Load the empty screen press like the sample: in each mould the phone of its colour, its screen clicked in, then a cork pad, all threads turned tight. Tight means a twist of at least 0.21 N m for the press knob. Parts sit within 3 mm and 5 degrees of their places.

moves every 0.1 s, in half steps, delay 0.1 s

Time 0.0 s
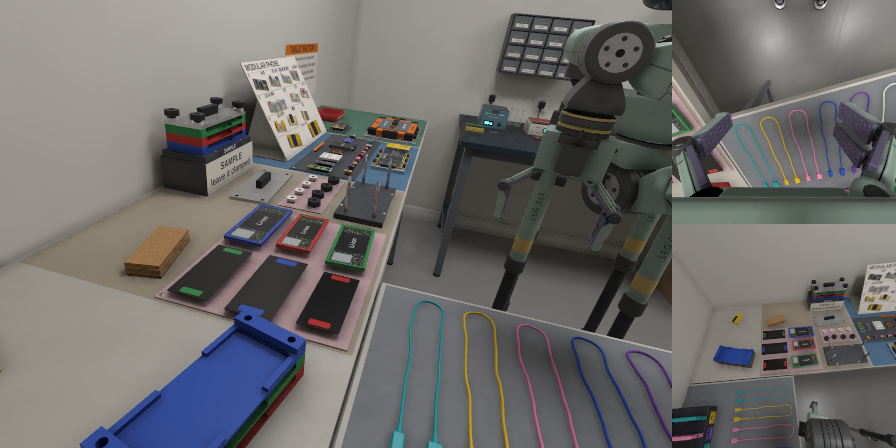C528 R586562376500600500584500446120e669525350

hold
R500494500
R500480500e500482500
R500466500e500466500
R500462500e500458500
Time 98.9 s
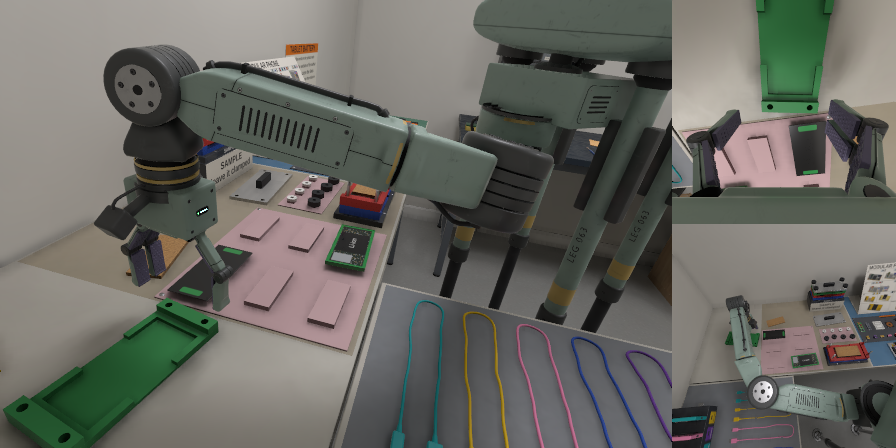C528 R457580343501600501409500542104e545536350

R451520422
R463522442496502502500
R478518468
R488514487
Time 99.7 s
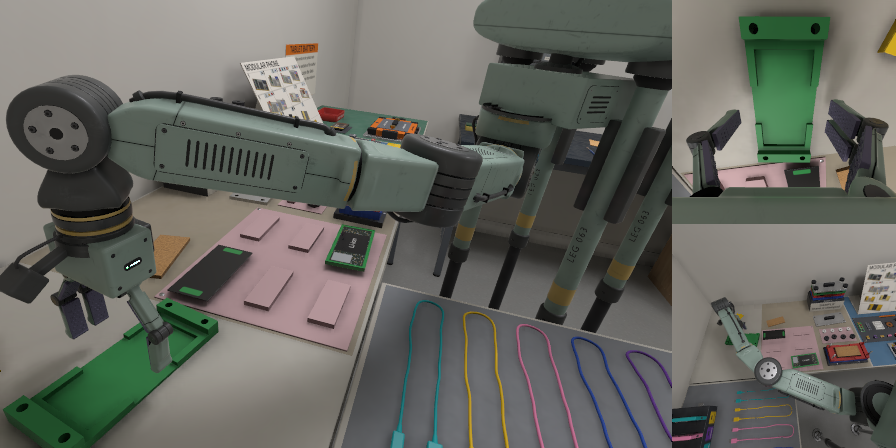C528 R448586330500600500410500544104e533540357

hold
R499500502
R499502502
R500512500
R502524501
R500532500
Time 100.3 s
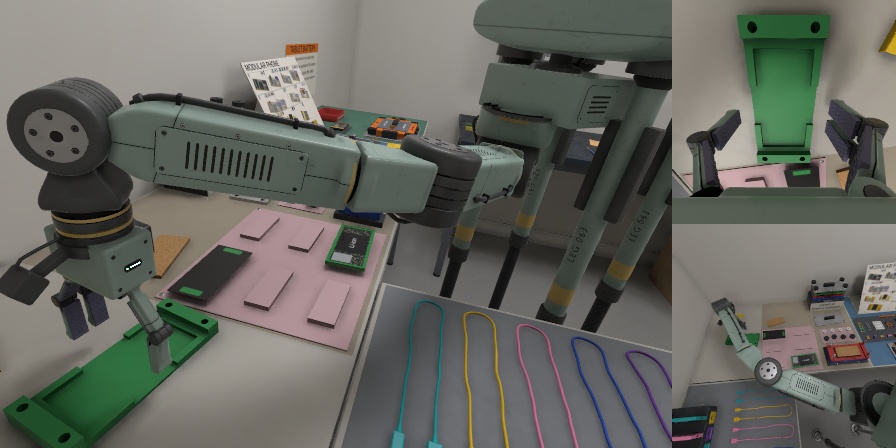C528 R448587330500600500410500544104e534541357

R500530500
R500528500e504508495
R500522500
R500512500
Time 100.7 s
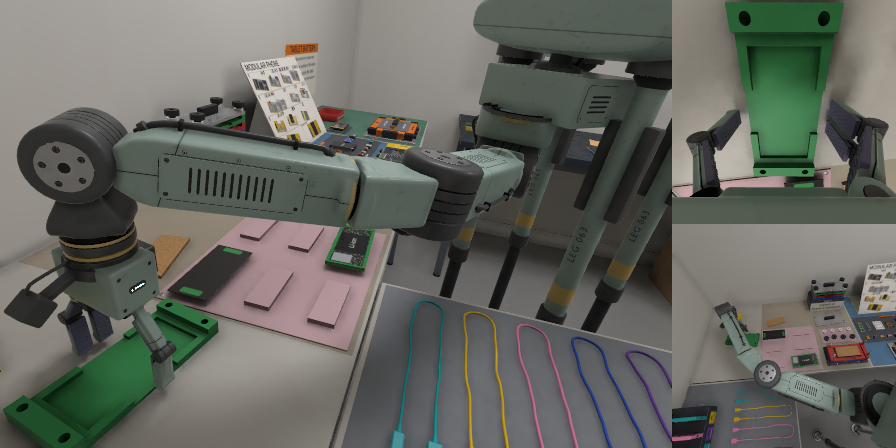C528 R448594330500600500410500544104e535543356

hold
hold
R500498500500500500482
hold
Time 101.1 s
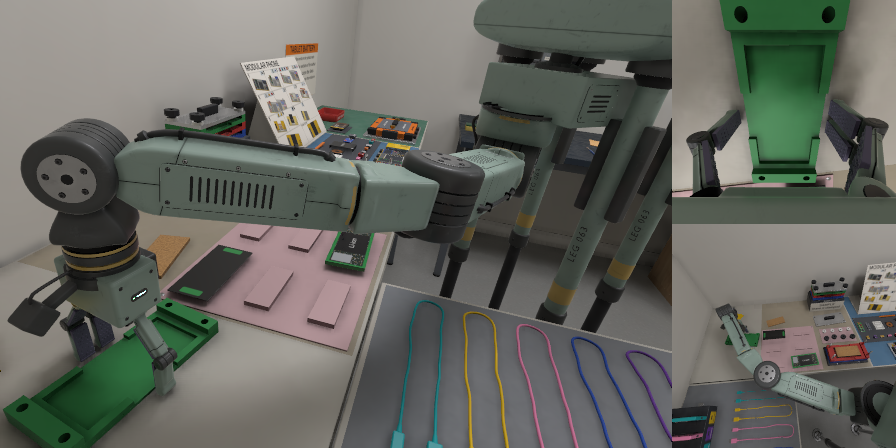C528 R449595330500600500410500544104e535544355

hold
hold
hold
hold
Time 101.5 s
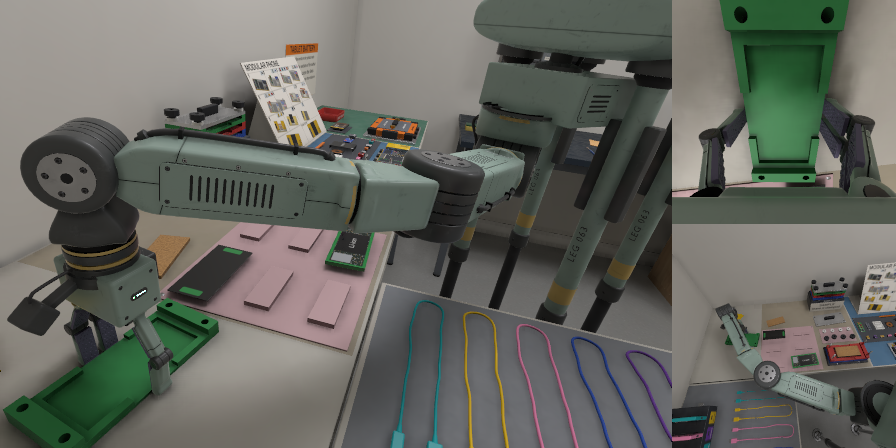C528 R449594330500600500410500544092e535544355

R500500500500500500493
R500500500500500500504
hold
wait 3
R500478500
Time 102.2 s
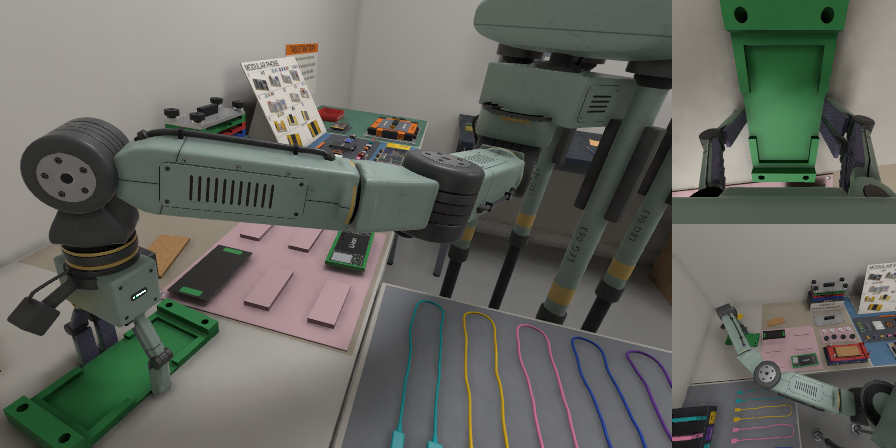C528 R449594330500600500410500544091e535544355

R500450500
R502416504
R505398512
R522416539500498500500e528454492
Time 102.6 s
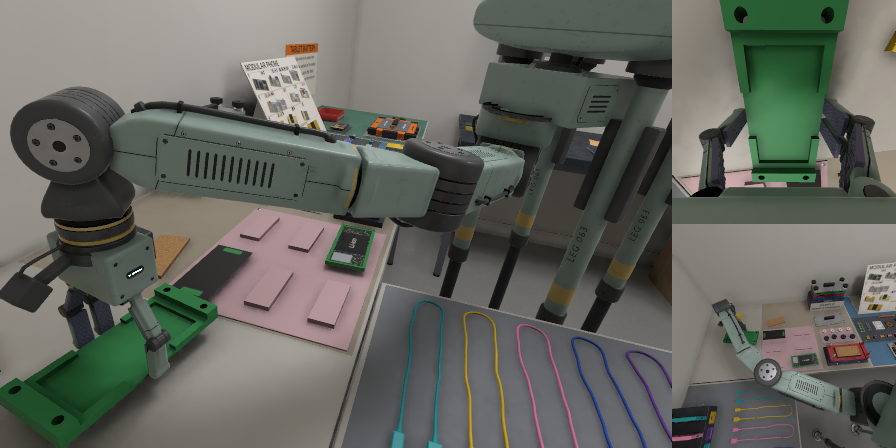C528 R449582331500600500410500544091e534537358

R541448569500496500500e563468467
R557474590e576482457
R559488597501496498500e569492465
R561494601e560492472
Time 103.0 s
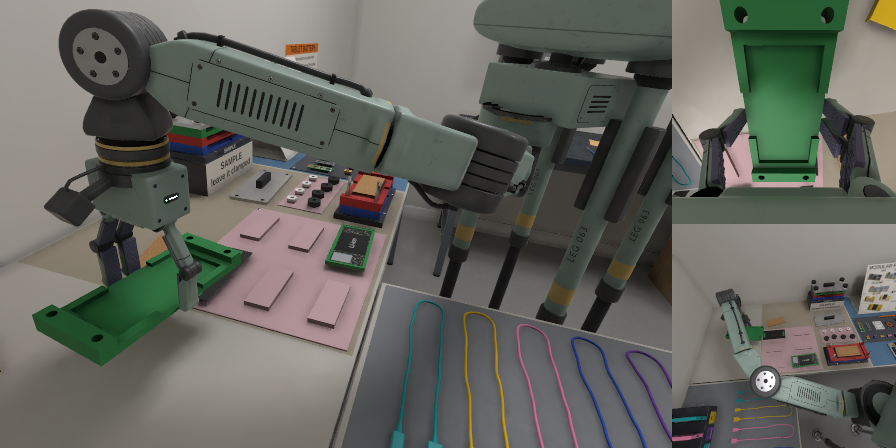C528 R458572345499600499409500542091e547532350

R561494601503496497500e552494479
R561492601504496498500e543494484
R559494600503496500500e537494487
R558494599501496498500e528492492
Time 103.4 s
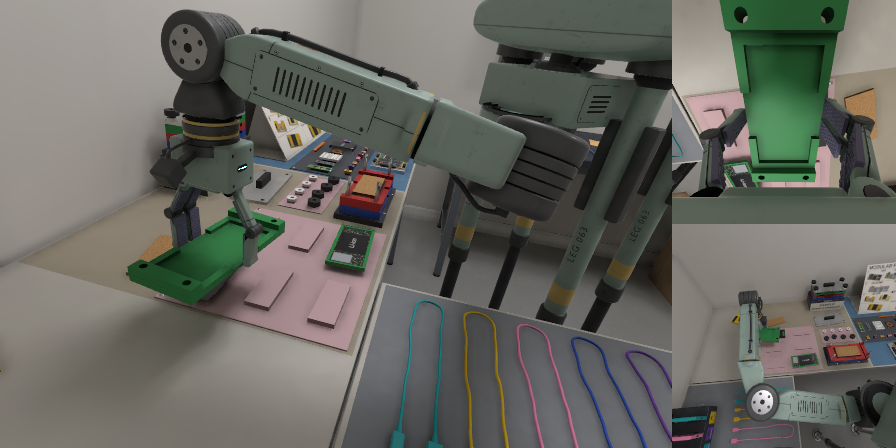C528 R470571366499600499408500539091e557530346

R558492602501496498500e522490495
R558492599e517488499
R559494600503496500500e513486500
R558494599e505484504
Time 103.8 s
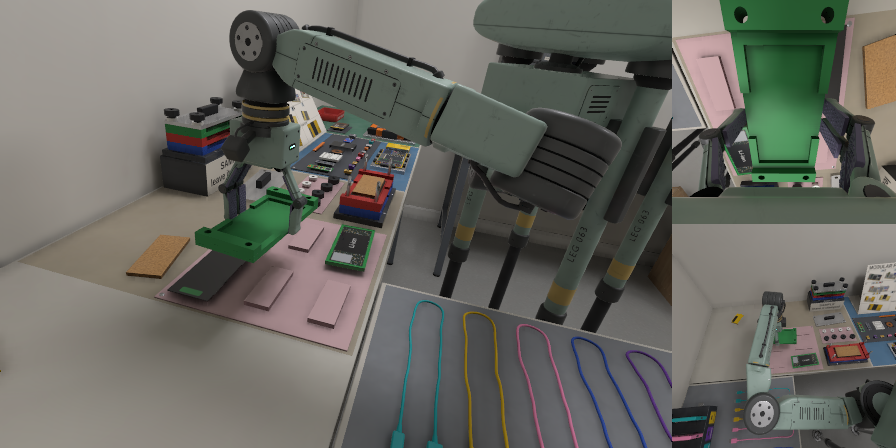C528 R483569387499600499407500537091e561527346

R558492602501496498500e499480507
R558492599503496497500e494478510
R558494599e490476512
R559494603503496500500e484472515
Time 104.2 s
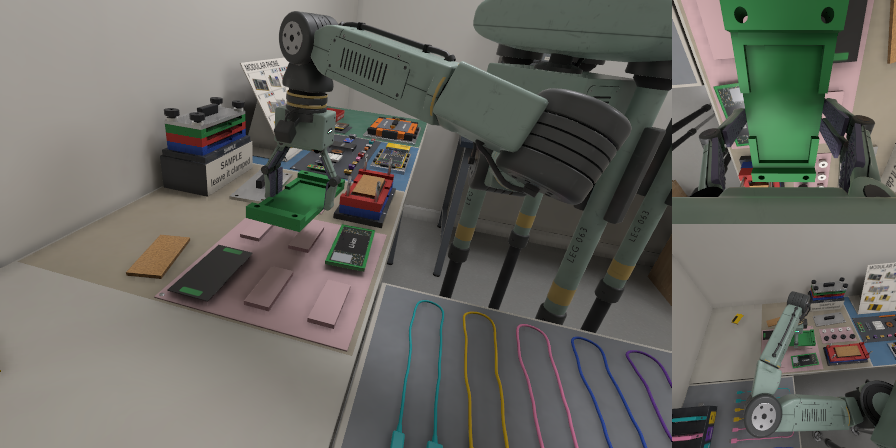C528 R495568407500600499406500534091e561522348

R558494602e478470520
R558496599501496498500e459488520
R559496600e444500523
R558496599501496498500e442490532
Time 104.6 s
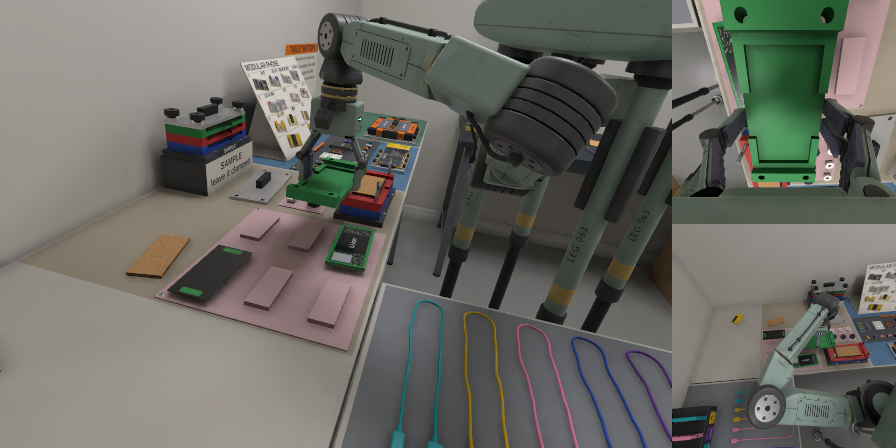C528 R508567428500600499405500532091e553518352

R558496602503496500500e429496540
R558496602503496500500e415506548
R558498599e408508559
R556498595501498498500e408508569
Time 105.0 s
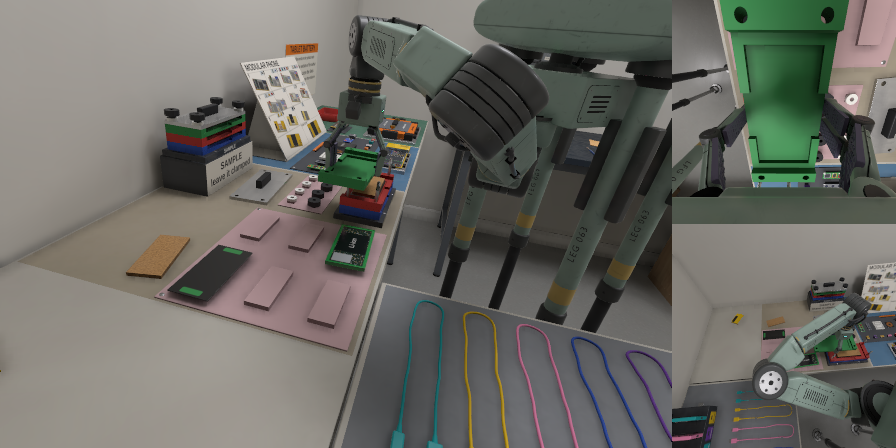C528 R520566449499600499404500529091e536517363

R548500583501496498500e429496568
R531508556e456496546
R517518530e469512524
R507514511e482520506
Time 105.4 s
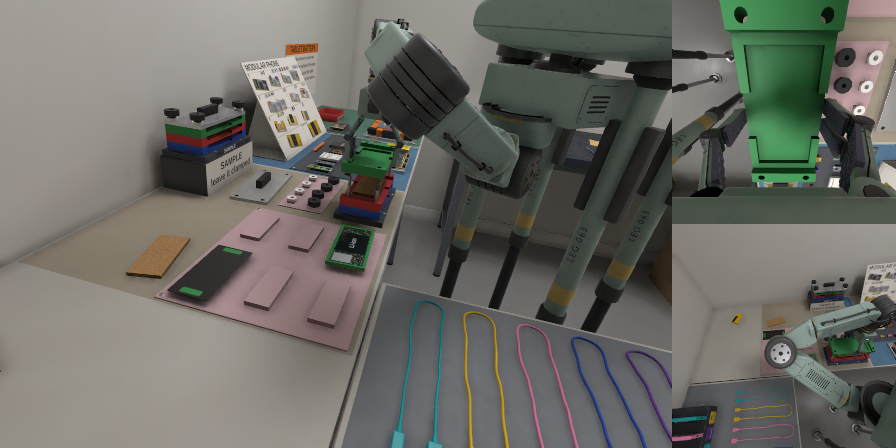C528 R529567463500600499404500528091e525517374

hold
hold
hold
R497508500
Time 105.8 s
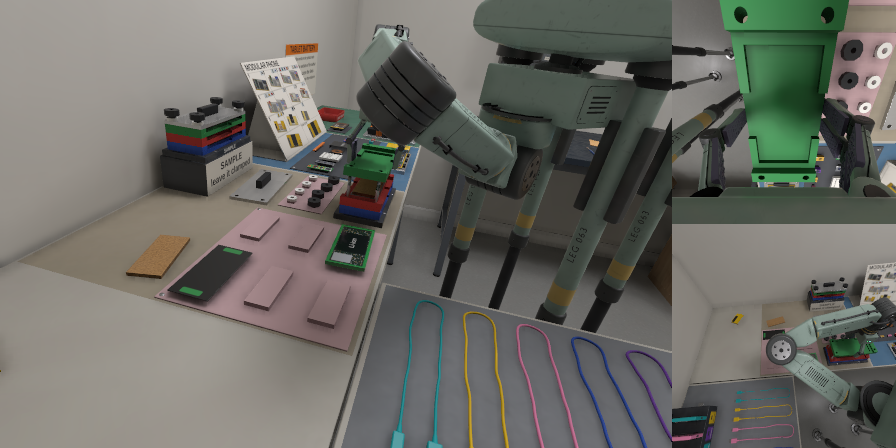C528 R530569464500600500404500528091e525519374

R499516502
R500522500
R501522498
R501522498
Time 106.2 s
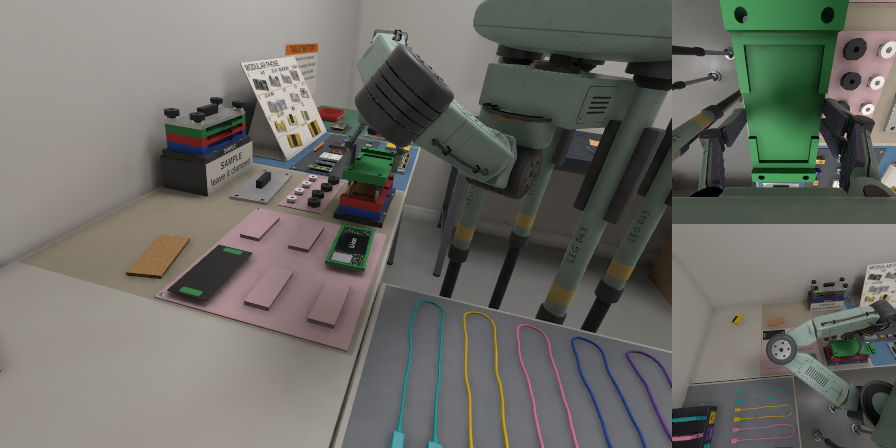C528 R530572464500600500404500528091e524520374

R500520500
R499512502
R500504500
hold
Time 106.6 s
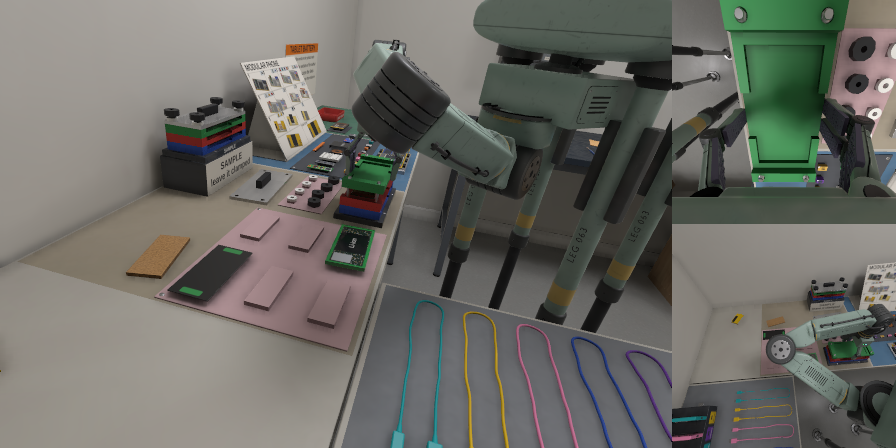C528 R529576464500600500404500527091e523522374

hold
R500512500
R500524500
R500526500e498504499
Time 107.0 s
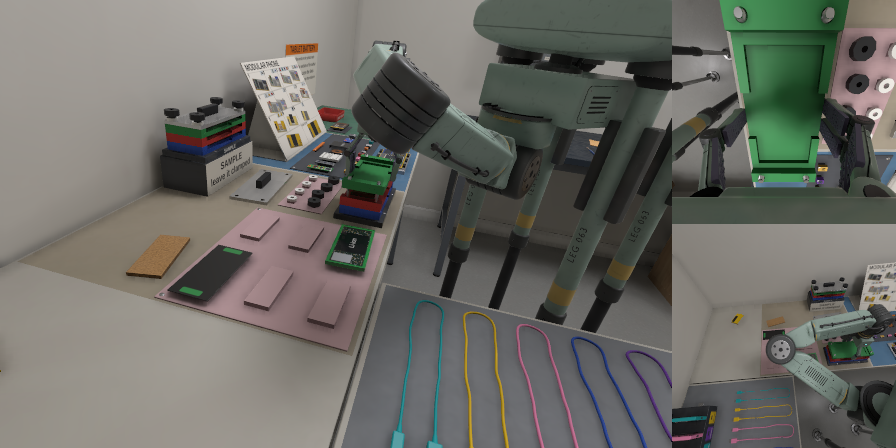C528 R530578464500600500404500527091e523523374

R500518500
R500510500
hold
R500500500
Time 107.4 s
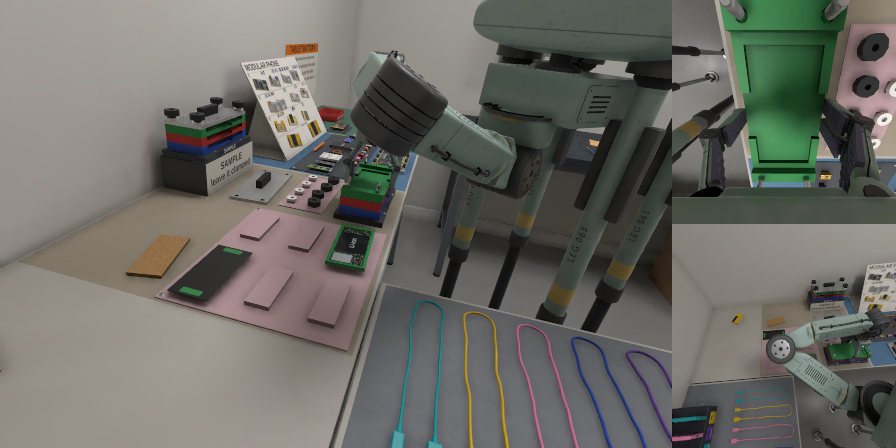C528 R530581464500600500404500527091e523523373

hold
R500500500500500500510
hold
hold
hold
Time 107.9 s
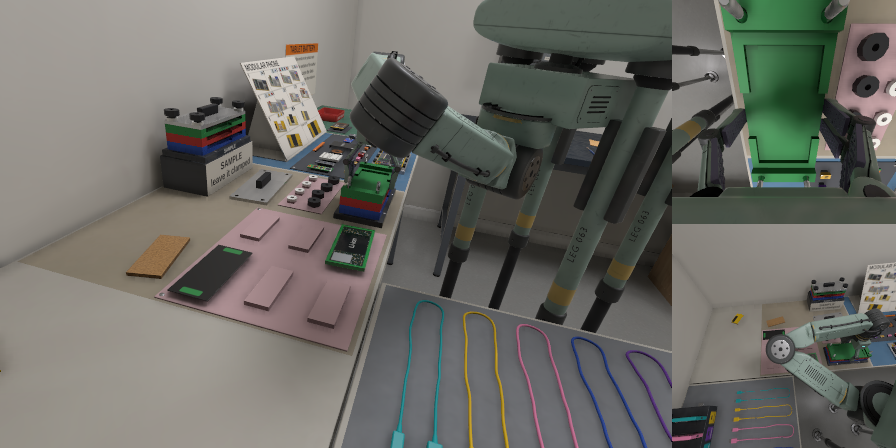C528 R530581464500600500404500528098e523523373

hold
hold
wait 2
R500478500
R500454494500500500483
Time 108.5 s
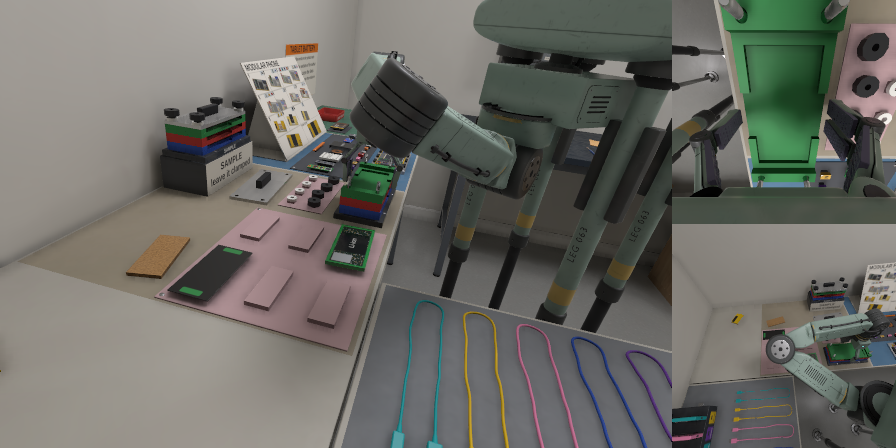C528 R530580464500600500404500528102e523523373

R493440465
R486438433500498500500
R483452409500496500500e568524426
R480468397e580532421
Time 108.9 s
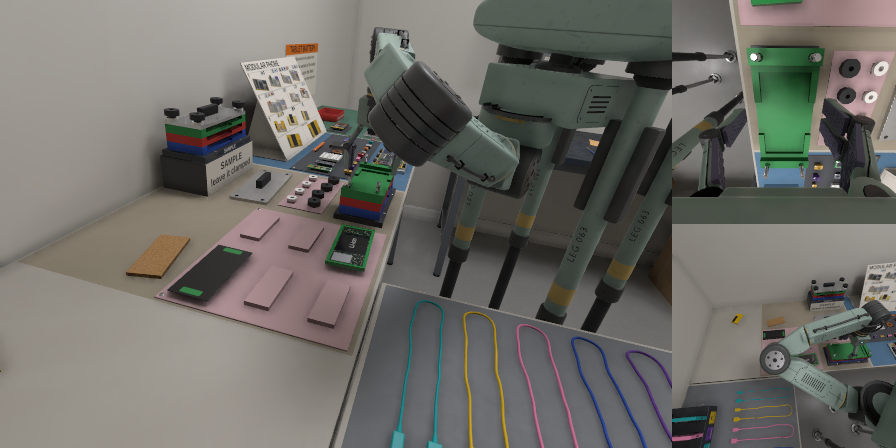C528 R527568452500600501404499526084e532525363

R480488391498496499500e601520421
R478506390e618508429
R479528395497496500500e617510439
R479542398e617508452
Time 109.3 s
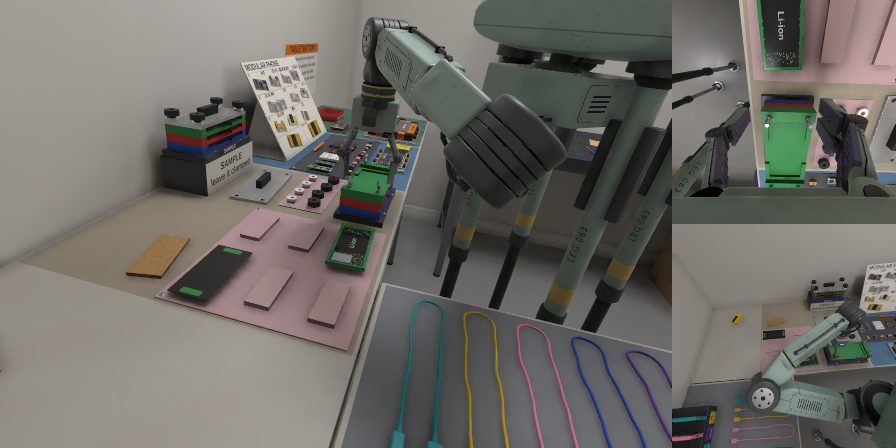C528 R522568430500600501403500524085e555529348

R482554401e602526461
R482556406500498500500e591530470
R484554423500496500500e576514481
R488544443e553510490
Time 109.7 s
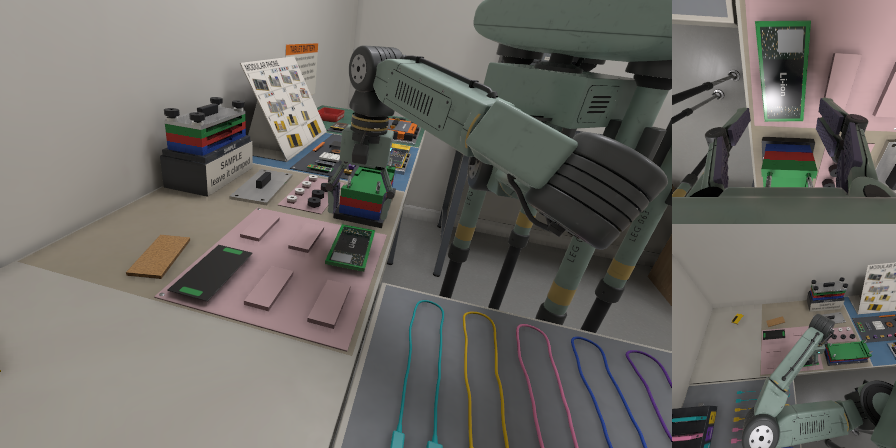C528 R518579411501600501402500522085e574533341

R494532466e529512493
R498520487
R500512497
hold
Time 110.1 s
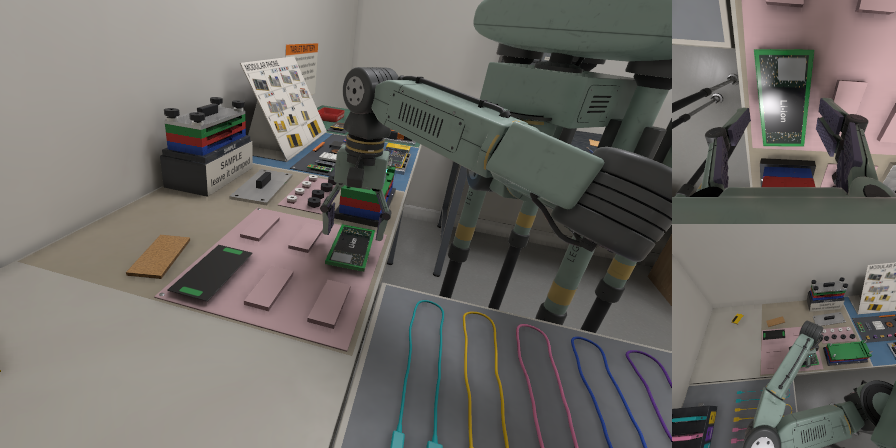C528 R518584406500600500402500522085e578536340

R500502500
hold
hold
R502512501
R502524501
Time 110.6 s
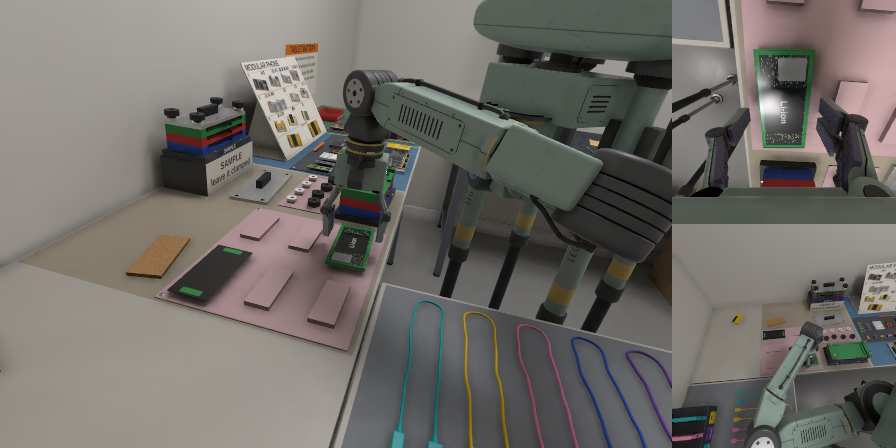C528 R518586406500600500402500522085e578536340

R500528500
R500522500
R500512500
hold
